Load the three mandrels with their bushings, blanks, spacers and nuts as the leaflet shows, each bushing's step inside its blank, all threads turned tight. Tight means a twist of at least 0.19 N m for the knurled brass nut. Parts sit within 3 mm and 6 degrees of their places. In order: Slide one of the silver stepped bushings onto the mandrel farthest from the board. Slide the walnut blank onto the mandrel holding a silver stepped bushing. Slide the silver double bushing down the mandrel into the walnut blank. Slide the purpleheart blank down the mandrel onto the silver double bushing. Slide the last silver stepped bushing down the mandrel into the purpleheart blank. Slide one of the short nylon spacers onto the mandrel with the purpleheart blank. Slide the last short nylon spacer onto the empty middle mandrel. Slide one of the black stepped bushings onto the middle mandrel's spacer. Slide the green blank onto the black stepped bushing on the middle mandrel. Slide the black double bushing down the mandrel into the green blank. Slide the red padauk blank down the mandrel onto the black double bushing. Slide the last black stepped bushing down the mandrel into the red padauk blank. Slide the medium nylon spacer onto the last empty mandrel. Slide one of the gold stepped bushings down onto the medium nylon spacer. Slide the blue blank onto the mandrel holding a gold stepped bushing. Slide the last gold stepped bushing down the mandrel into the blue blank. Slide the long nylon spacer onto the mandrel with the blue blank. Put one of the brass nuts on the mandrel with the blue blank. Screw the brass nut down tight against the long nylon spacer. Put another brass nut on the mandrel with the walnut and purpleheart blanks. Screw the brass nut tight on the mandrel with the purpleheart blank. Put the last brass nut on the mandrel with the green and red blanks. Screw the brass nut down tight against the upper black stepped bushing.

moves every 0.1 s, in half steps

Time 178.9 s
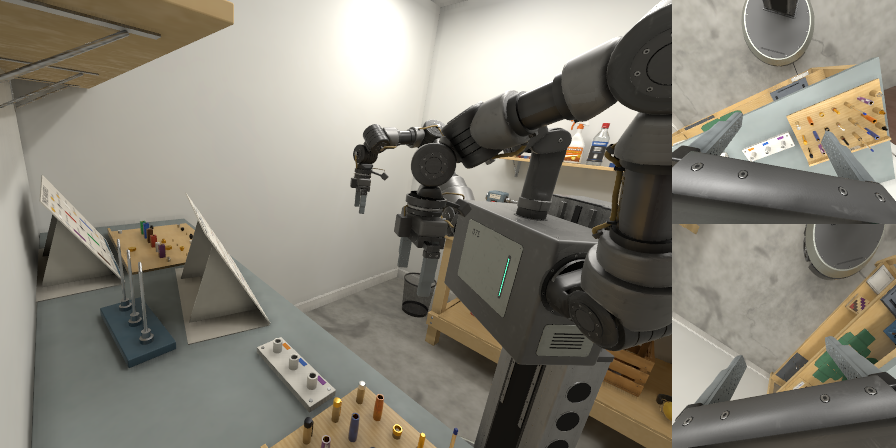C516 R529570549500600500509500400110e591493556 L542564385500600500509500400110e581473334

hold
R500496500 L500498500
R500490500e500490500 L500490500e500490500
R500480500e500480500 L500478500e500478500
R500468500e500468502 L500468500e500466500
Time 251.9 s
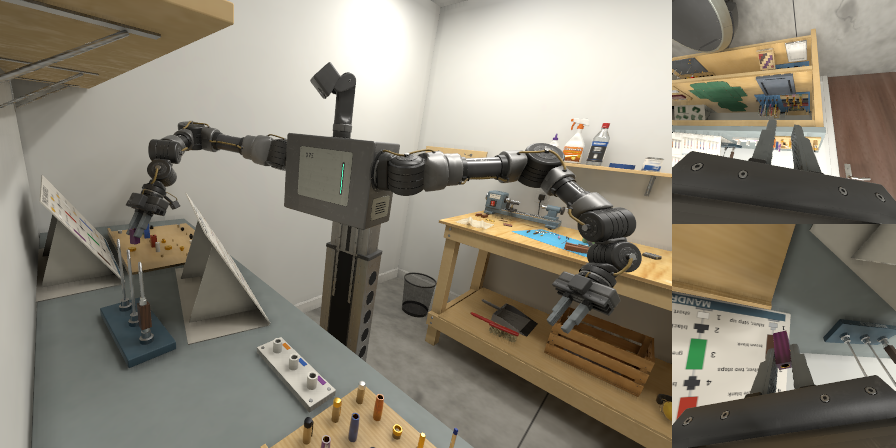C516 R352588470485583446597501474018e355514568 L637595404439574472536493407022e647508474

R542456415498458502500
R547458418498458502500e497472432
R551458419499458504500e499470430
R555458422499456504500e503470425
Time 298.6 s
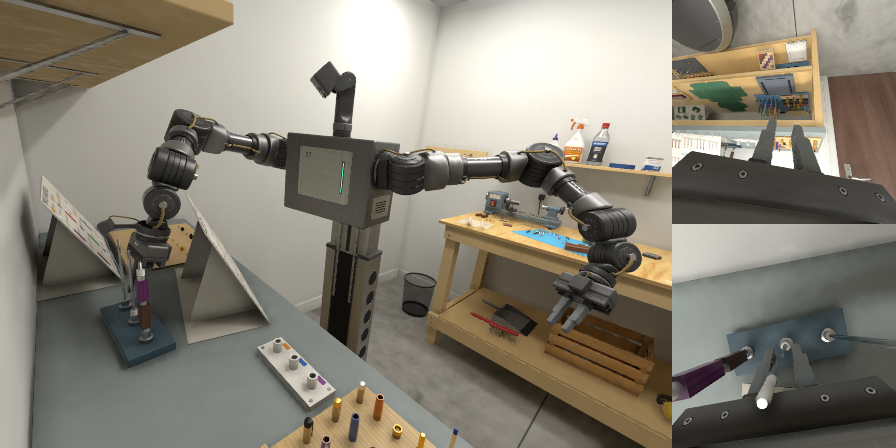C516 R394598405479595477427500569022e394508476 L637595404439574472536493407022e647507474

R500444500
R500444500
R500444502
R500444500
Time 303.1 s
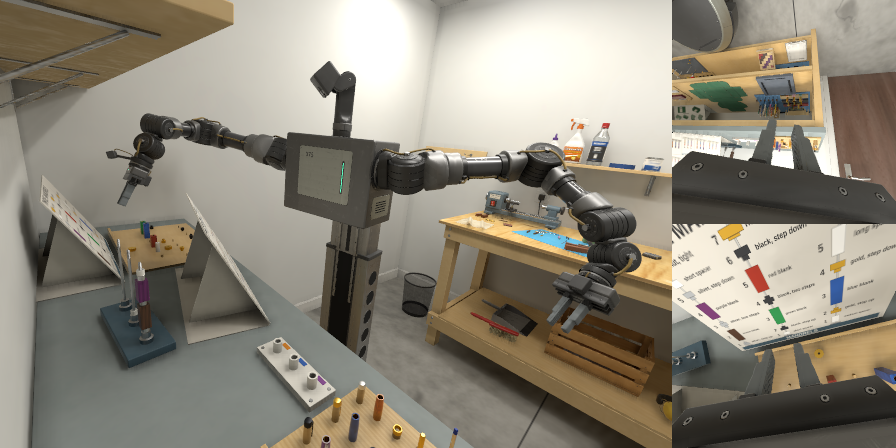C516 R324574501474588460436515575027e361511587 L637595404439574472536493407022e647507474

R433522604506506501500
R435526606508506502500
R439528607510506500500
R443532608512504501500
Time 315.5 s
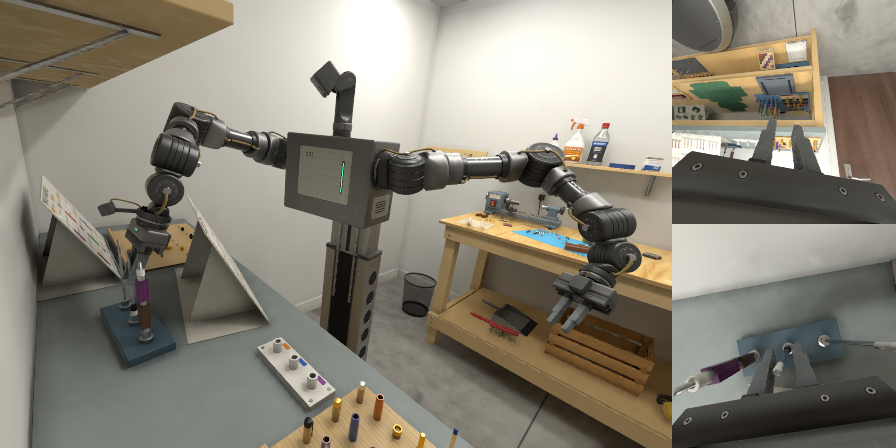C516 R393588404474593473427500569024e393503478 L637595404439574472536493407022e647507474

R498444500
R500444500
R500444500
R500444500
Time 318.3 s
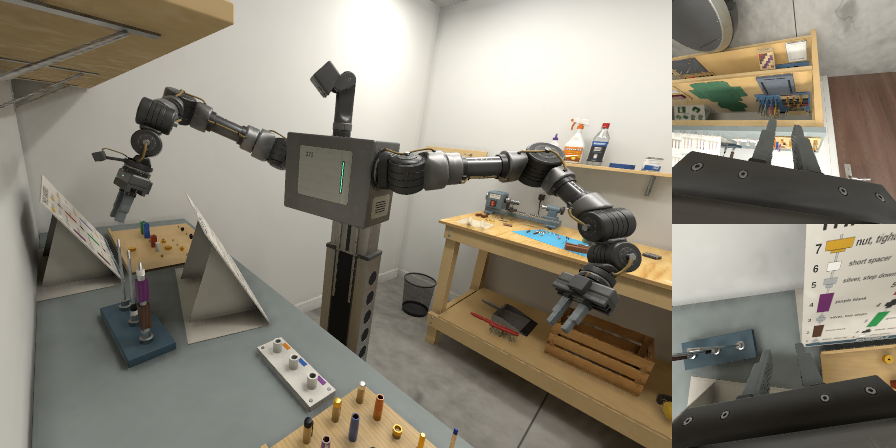C516 R357569448472592472425498567032e364490525 L637595404439574472536493407022e647507474

hold
hold
R475506539e489500539
R452514577
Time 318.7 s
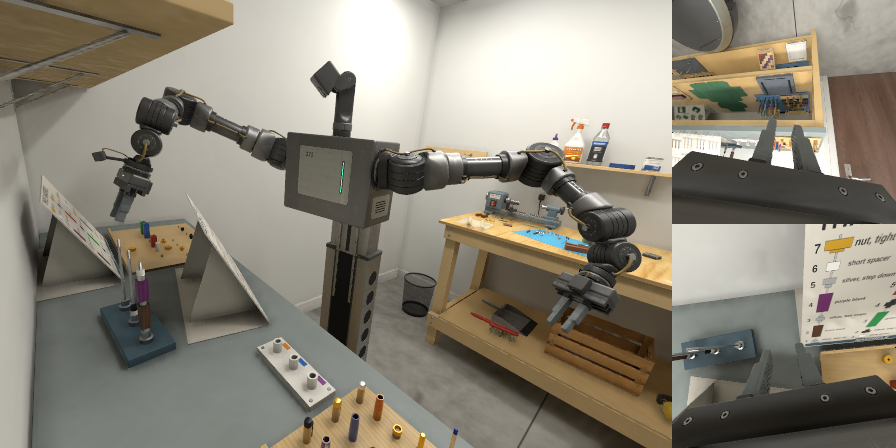C516 R356569450472592472425498566032e363489527 L637595404439574472536493407022e647507474

R437520607500498502500
R436522611
R438524609
R443524608502502500500
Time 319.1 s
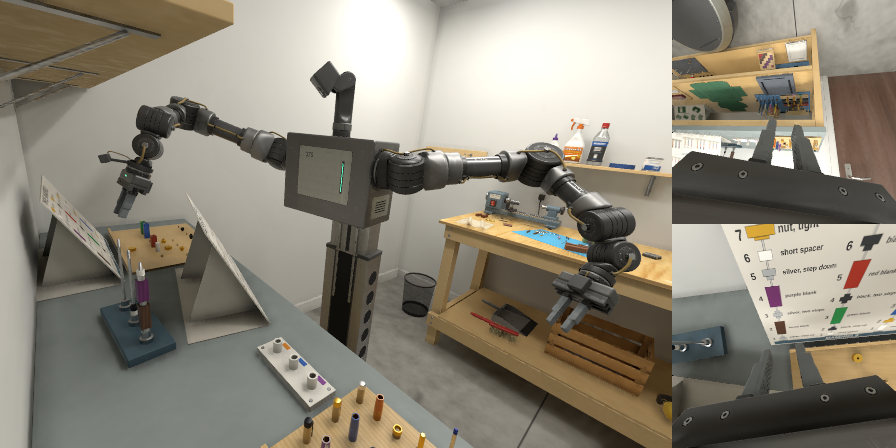C516 R344573471472591471425497566032e358495549 L636595404439574471535493407022e647507474

R445524606e494534607
R447524607500504500500e502532609
R447526609
R447528609500504498500
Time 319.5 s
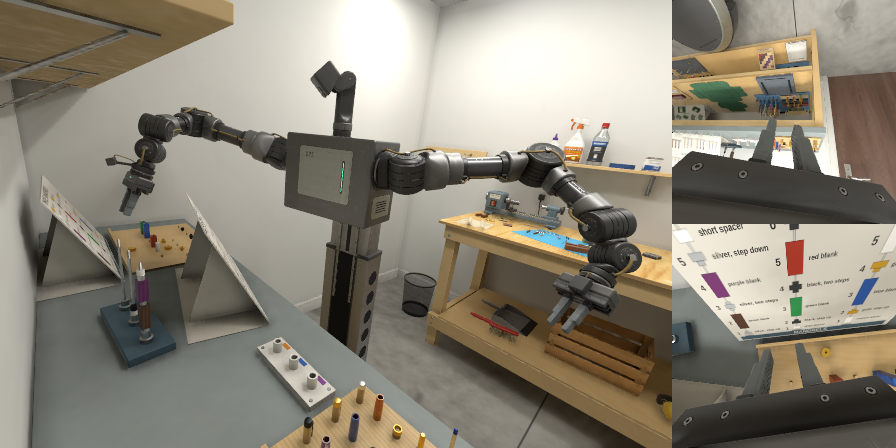C516 R335577489471591472426497567032e357502571 L637595404439574472536493407022e647507474

R447530609500506498500
R449528607500506498500
R453530608500506498500
R452530610500506498500
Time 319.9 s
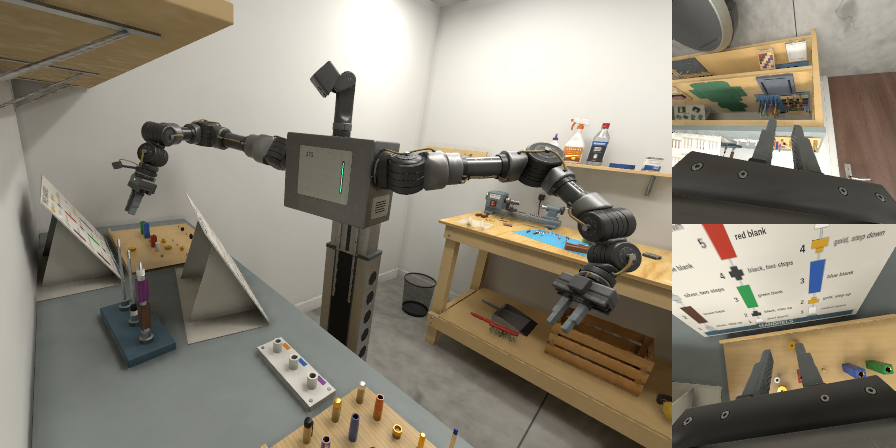C516 R324583510471592473428498569032e361513589 L637595404439574472535493407022e647507474

R452532610500506498500
R452534610500506498500
R454538611500506498500
R455538607500506498500
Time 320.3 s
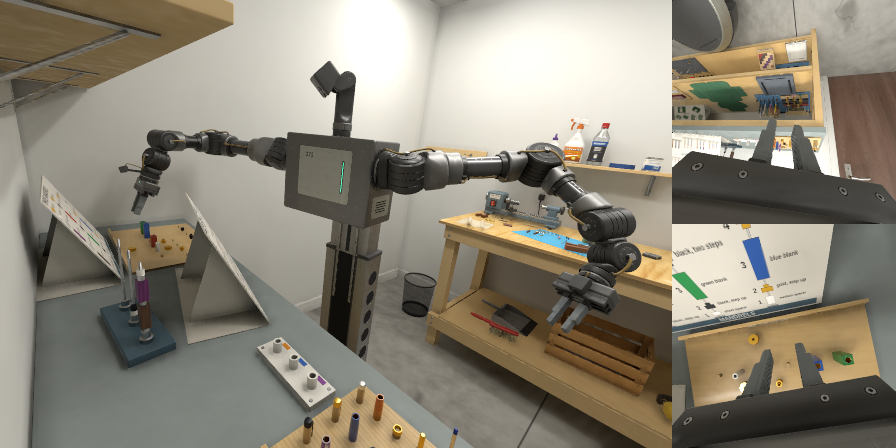C516 R314590535472592474431500572032e368522602 L637595404439574472535493407022e647507474

R456540605
R457542601
R463542584500502500500
R469538563
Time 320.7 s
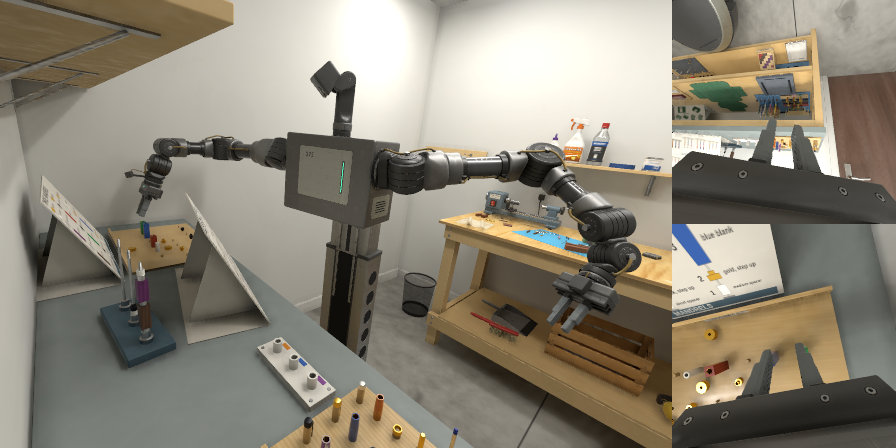C516 R306598554473593474432500574032e372527609 L637595404439574472535493407022e647507474

R482524535
R493512513
hold
R500500500
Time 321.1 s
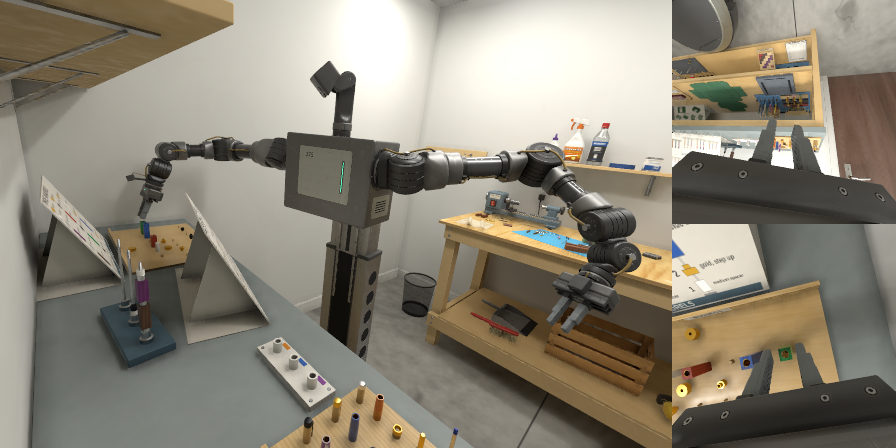C516 R304602558472593474433500574032e373528609 L637595404439574472536493407022e647507474

hold
hold
hold
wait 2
R503500497
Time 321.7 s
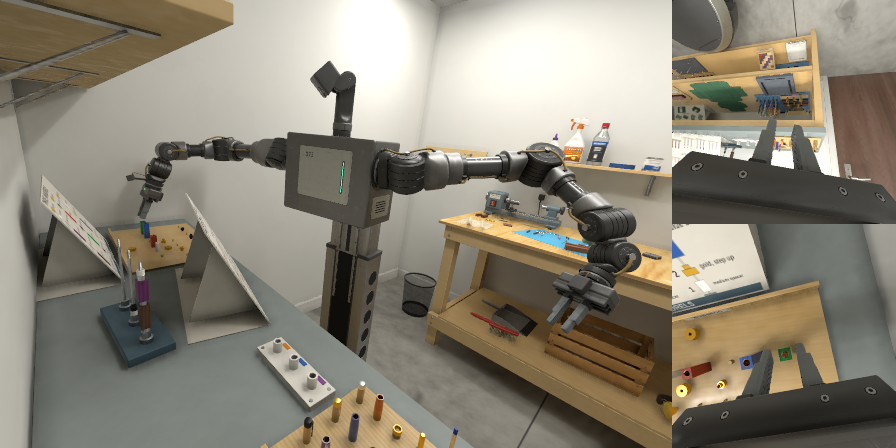C516 R303602558472593475433500574032e373528609 L637595404439574472536493407022e647507474

hold
hold
hold
R500522500
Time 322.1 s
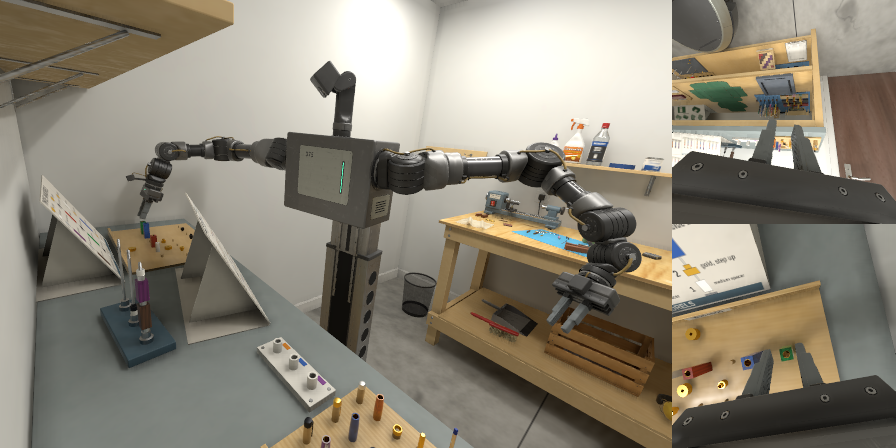C516 R304602558472593475433500574032e373528609 L637595404439574472536493407022e647507474

R502544500
R502548500
R500536500
R500518500500500500500
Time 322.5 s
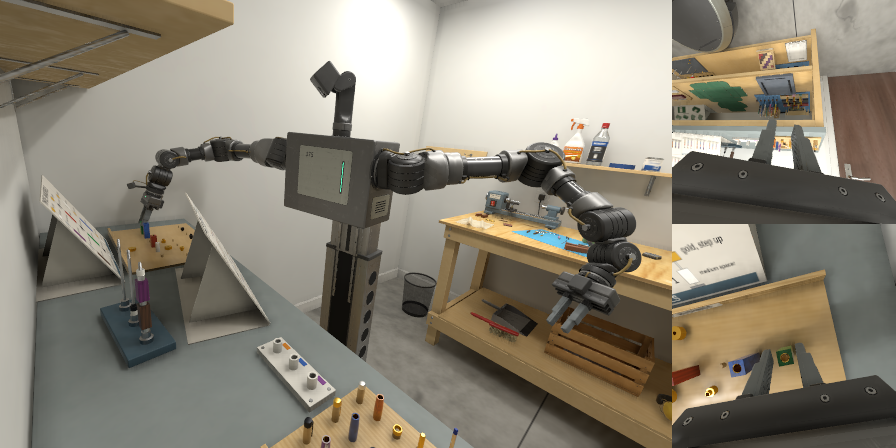C516 R304610558472593475433500574032e372528608 L637595404439574472536493407022e647507474

hold
hold
R500500500500500500481
hold
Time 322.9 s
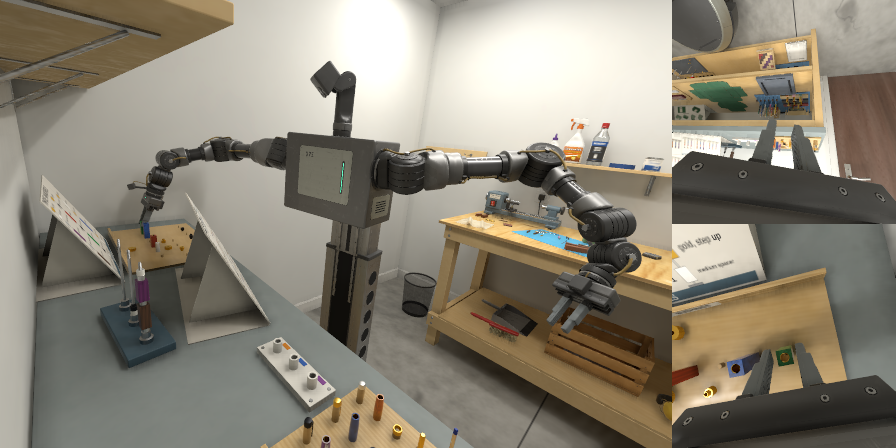C516 R304610558472593475433500574032e372528608 L637595404439574472536493407022e647507474

hold
hold
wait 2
R500496498
R500482498
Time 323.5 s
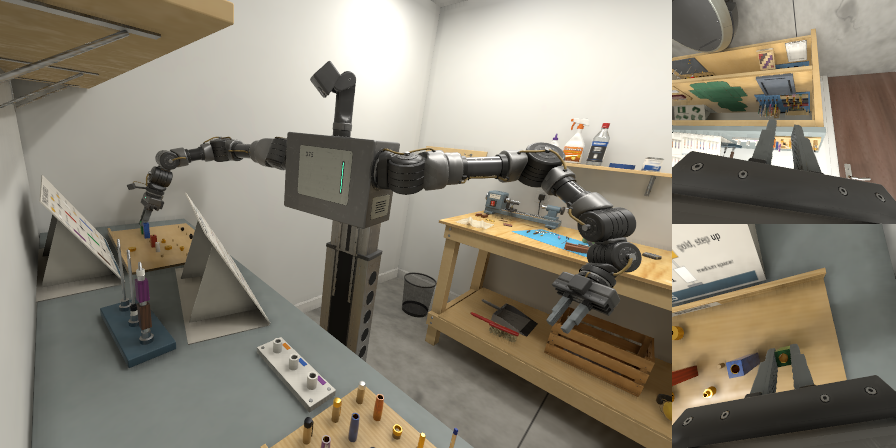C516 R304610558472593475433500574018e372528608 L637595404439574472535493407022e647507474

R497466493
R490456471
R486456445498500500500
R486456417
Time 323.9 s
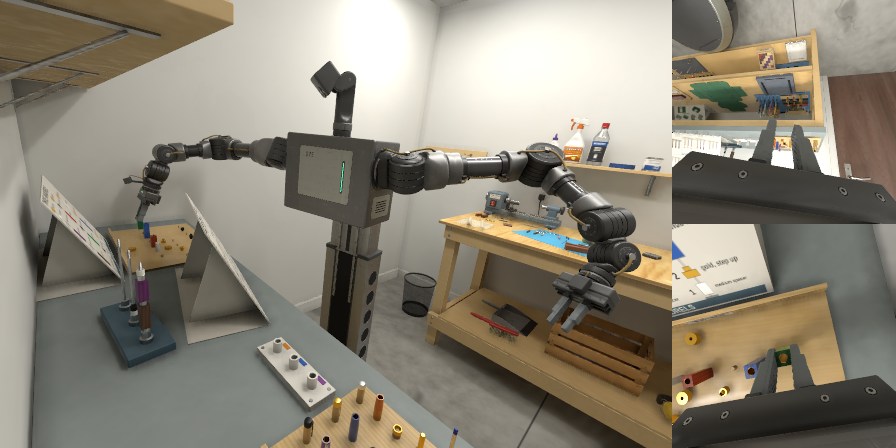C516 R302603553472593474433500574018e370526606 L637595404439574471536493407022e647507474

R492458398497500497500
R505458386495500497500
R520460386491500496500
R532462388491500496500
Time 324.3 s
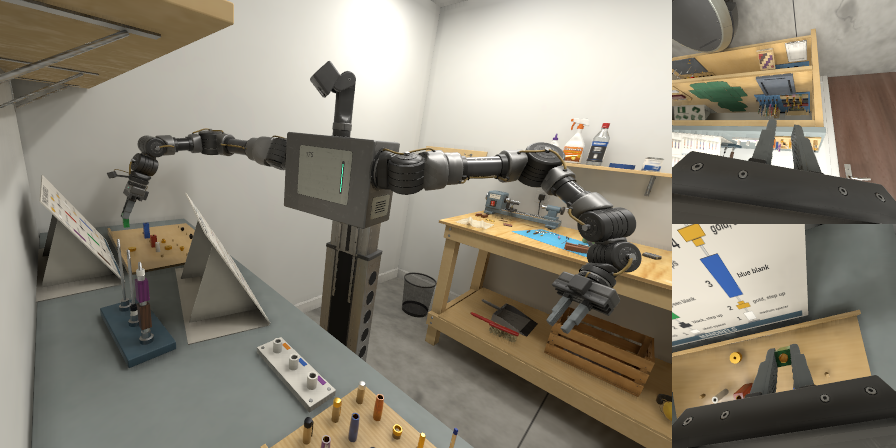C516 R303595532474592471433504574018e363520595 L637595404439574472536493407022e647507474

R539464390489500495500
R547464392489498495500
R551464395489498495500
R556464396489498495500
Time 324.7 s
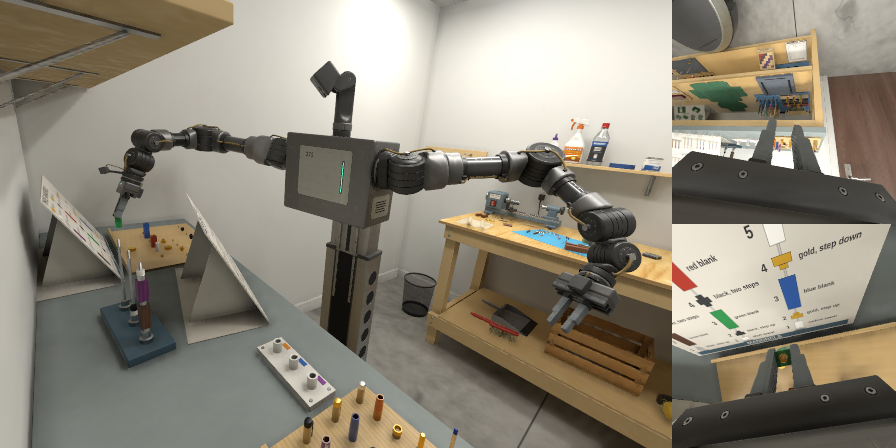C516 R311588511477591465433511573018e360516586 L637595404439574472536493407022e647507474

R560466399491500496500e487472456
R565468402491500496500
R567466402493498496500
R571466405493498496500
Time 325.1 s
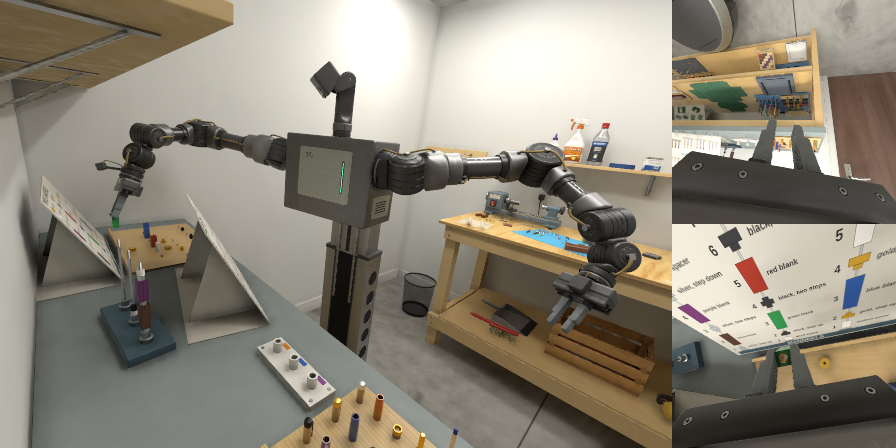C516 R324582491479589459433517572018e357511577 L637595404439574472536493407022e647507474

R570468407
R574468408
R576470411500498500500
R578470411502496500500e498462409
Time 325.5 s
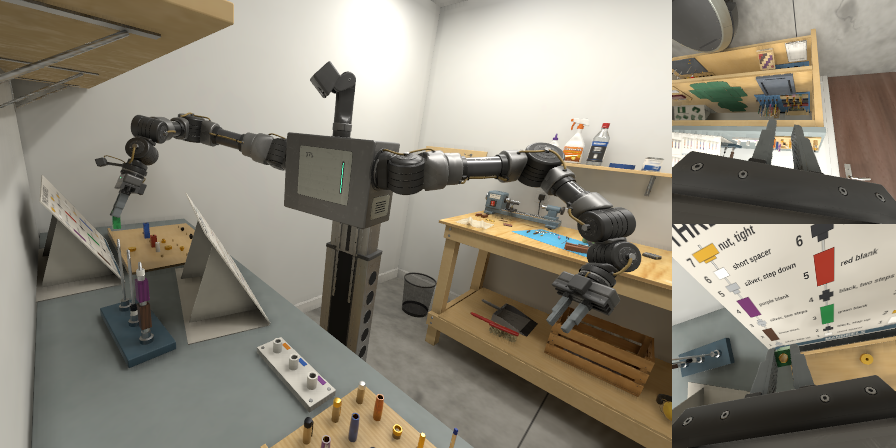C516 R336576476480588457433519572018e356506563 L637595404439574472536493407022e647507474

R577472413504496501500e504456402
R577472413505498503500e512450394
R579472415507498504500e519454389
R579472415507496504500
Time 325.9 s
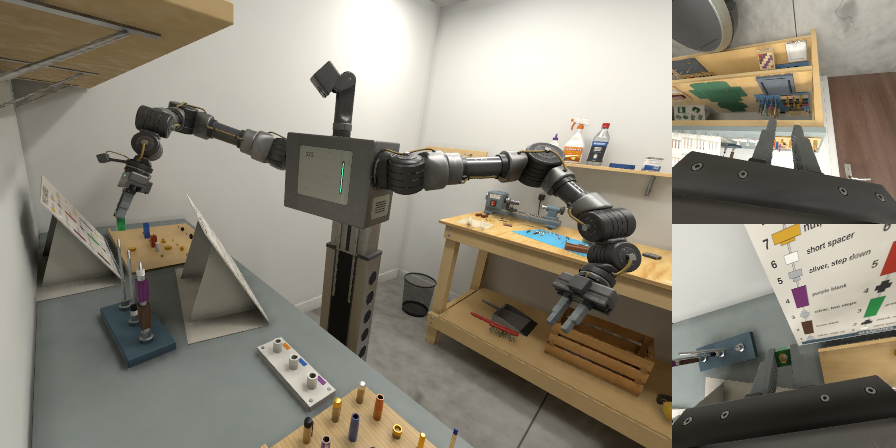C516 R351571459480589460431516571018e357497543 L637595404439574472536493407022e647507474

R580472418509496504500
R580476420511498507500
R580474418511498507500
R579476415511498505500e565460384
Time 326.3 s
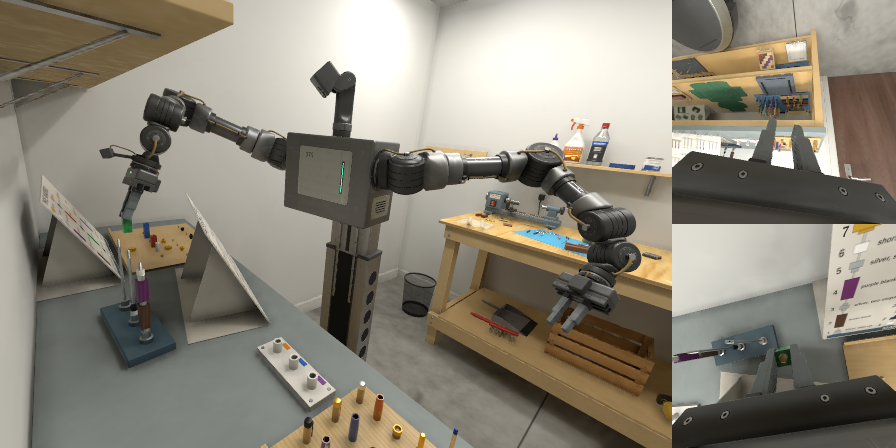C516 R367566442477591465429509570018e366490520 L637595404440574472536493407022e647507474

R579476415509498504500e579450389
R577478415507498504500e585454394
R575478412507498504500
R568484407505498503500
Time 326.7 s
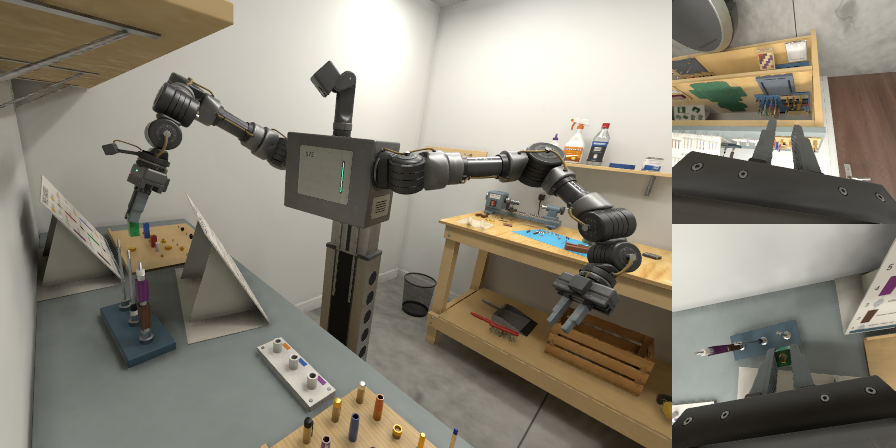C516 R384561423475593471428502570018e381482499 L637595404439574472536493407022e647507474

R559490405503498503500
R538498414
R519502433
R503502460
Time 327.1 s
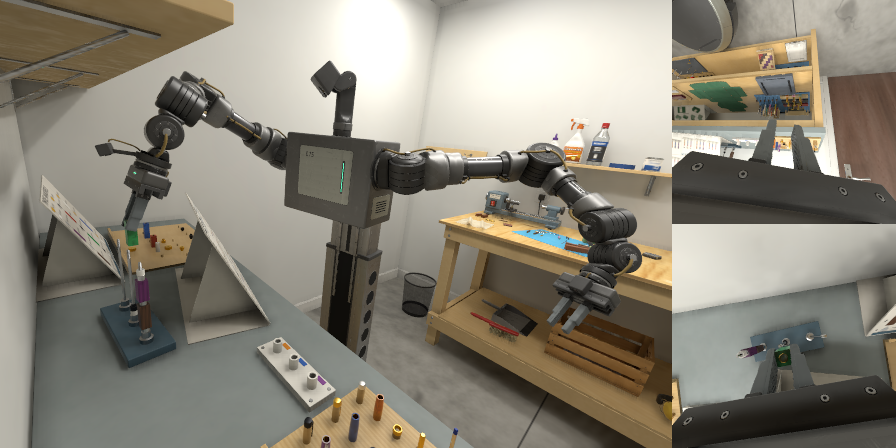C516 R393560406474593473428500569018e396484483 L637596404439574472536493407022e647507474

R498502483
hold
R500500500500498500500
R500500500
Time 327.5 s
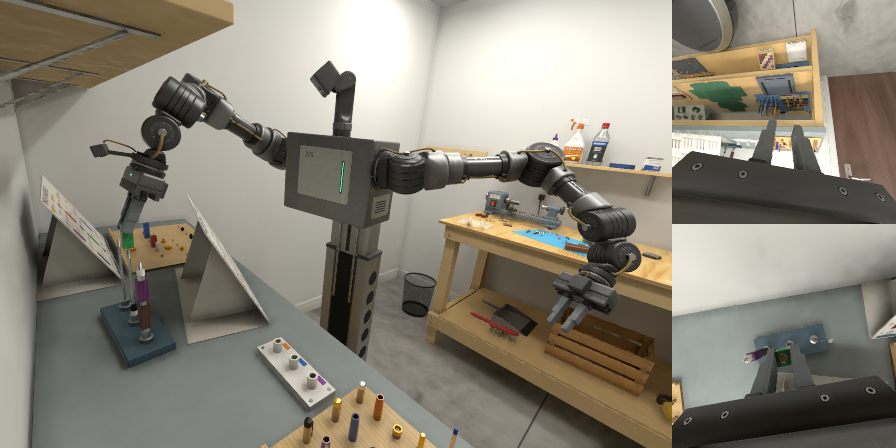C516 R392560404474593473428500569018e398485482 L637595404439574472536493407022e647507474

hold
hold
hold
hold
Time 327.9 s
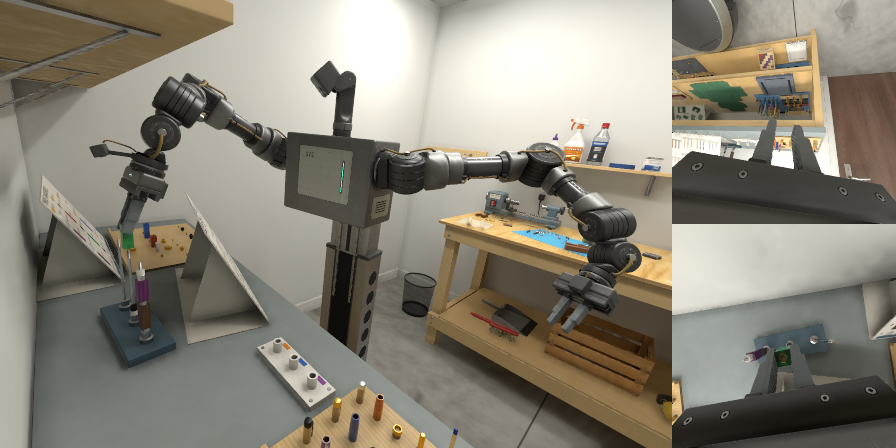C516 R392560404475593473427500568018e398485482 L637595404439574472536493407022e647507474

R499500504
hold
hold
hold
R498500500
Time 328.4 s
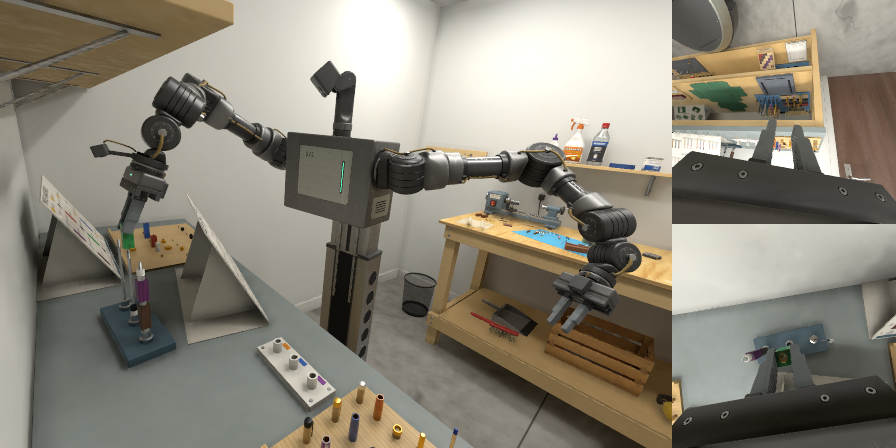C516 R392560404475593473427500568018e397485482 L637595404439574472536493407022e647507474

R498504500
R498508500
R500510500
R500510500
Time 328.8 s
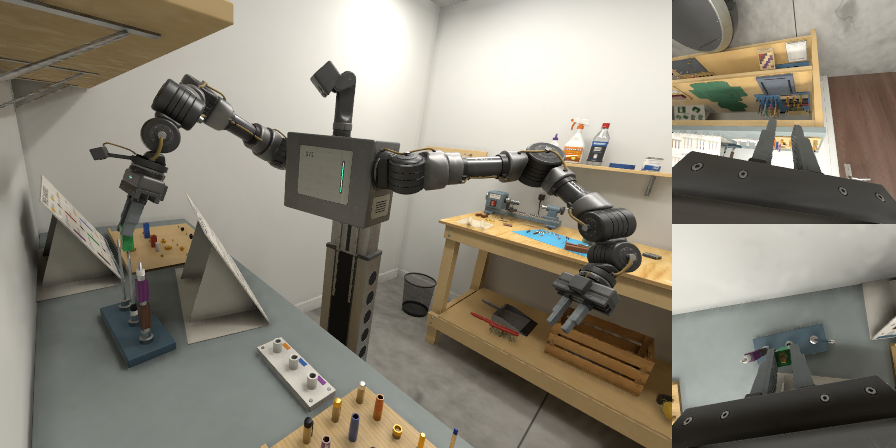C516 R392561404475593473427500568018e397485482 L637595404439574472536493407022e647507474

R500512500
hold
R500504502
hold
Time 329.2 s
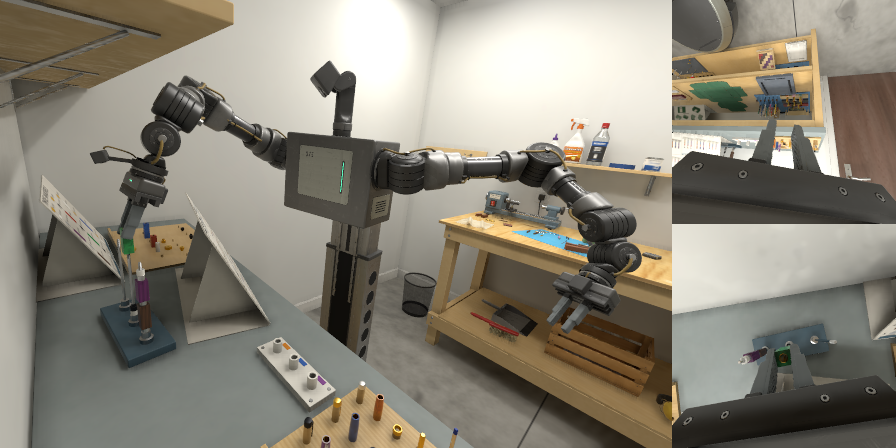C516 R392563404475593473427500568018e397486481 L637595404439574472536493407022e647507474

hold
R500500500
hold
hold
R500500500
hold
R500500500
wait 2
R500520500
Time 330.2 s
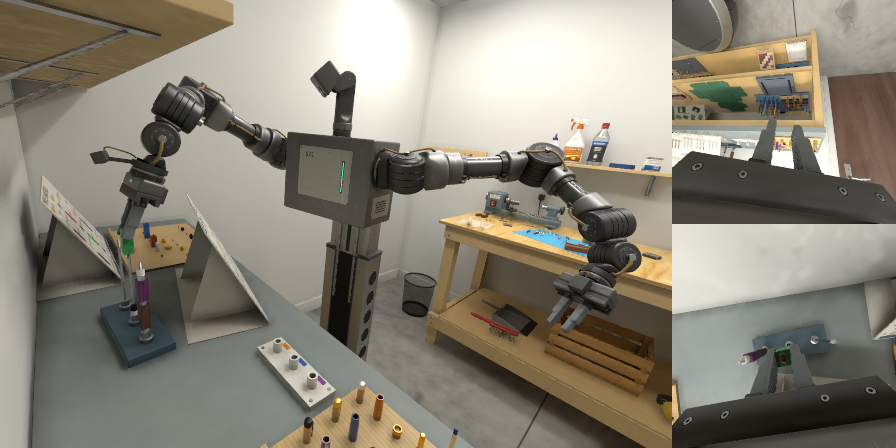C516 R392563404475593473427500568018e397487481 L637595404439574472536493407022e647507474

R500544500
R500576500
R498594500
R498606500
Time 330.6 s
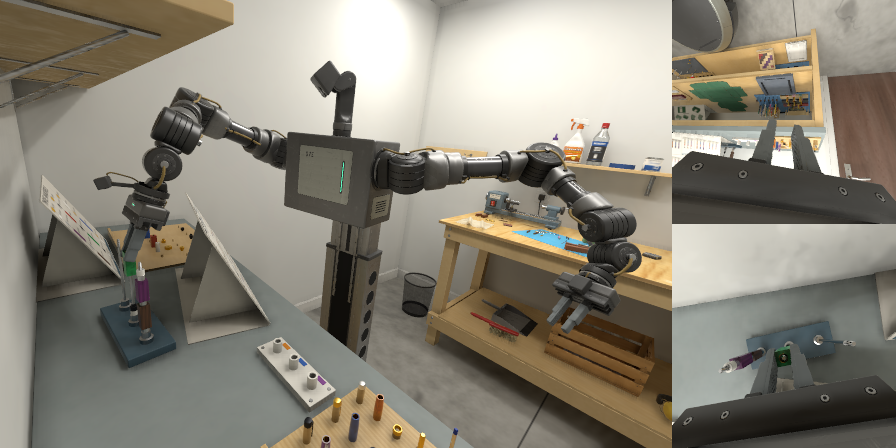C516 R392576404475593473427500568018e395494479 L637595404439574472536493407022e647507474

R498602502e493558486
R500582500
R502558500
R502536500
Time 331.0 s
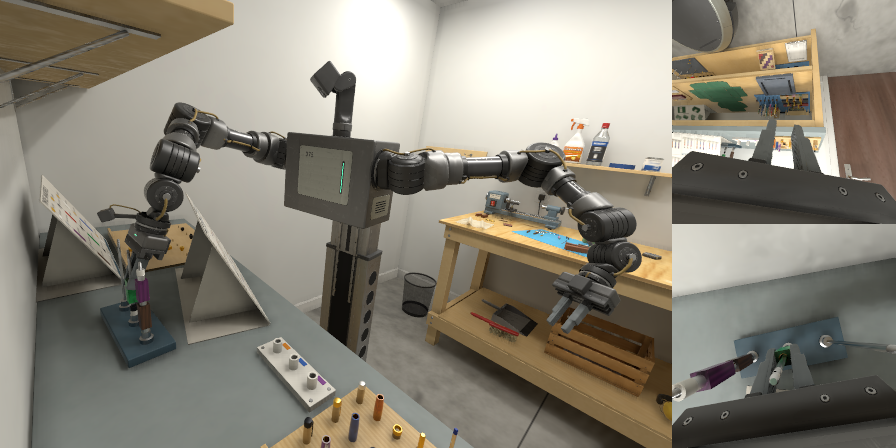C516 R392594404475593473427500568018e394504477 L637595404439574472536493407022e647507474

R500524502
hold
R498504500
hold
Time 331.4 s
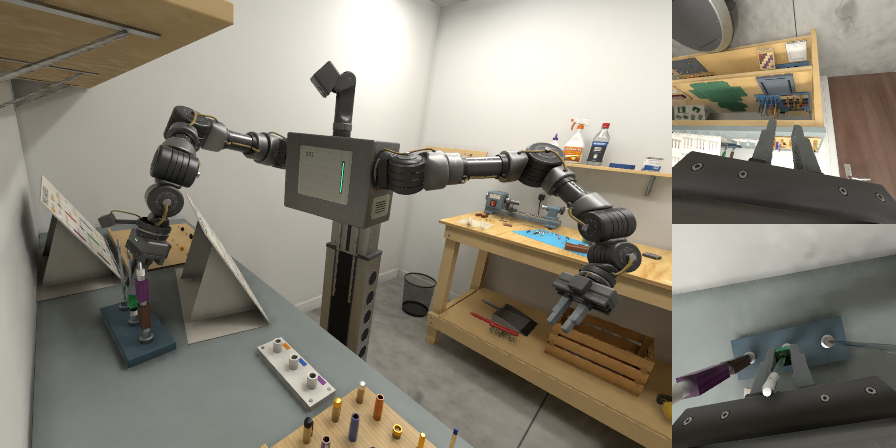C516 R392596404475593473427500568018e394506477 L637595404439574472536493407022e647507474

hold
R500502500500500500510
hold
hold
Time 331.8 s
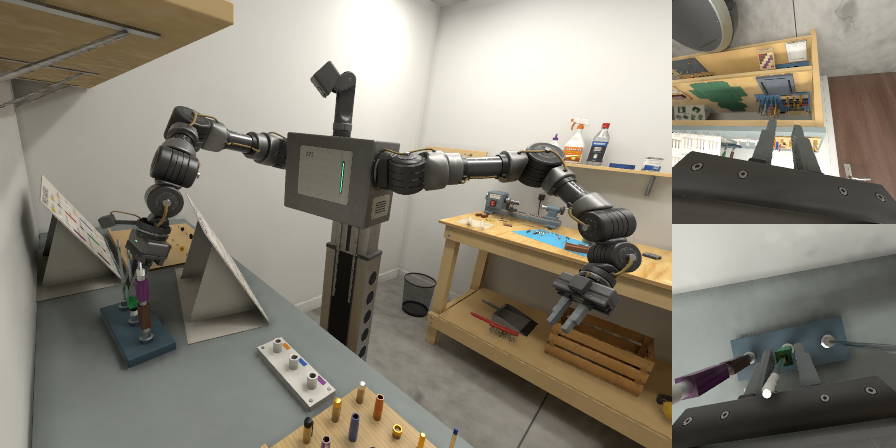C516 R392596404475593473427500568028e394507476 L637595404439574472536493407022e647507474

hold
R500496502
R500480502
R500462500
R500448500
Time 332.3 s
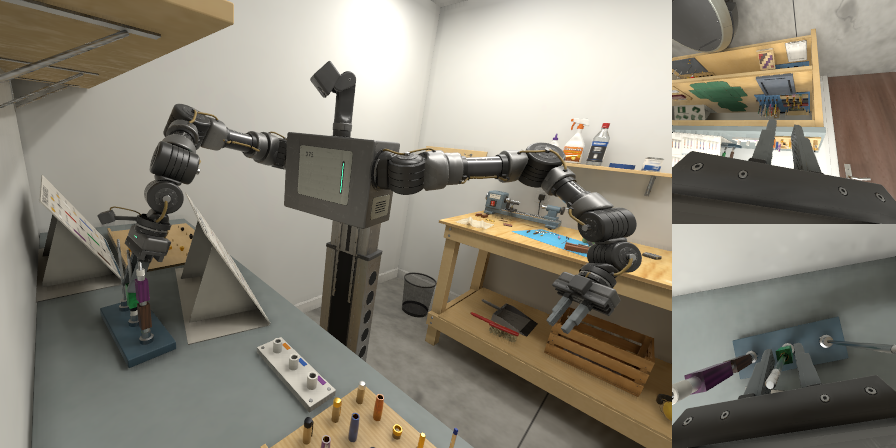C516 R392594404475593473427500568028e394504477 L637595404439574472536493407022e647507474

R500446502
R500442500
R500444500
R500444500
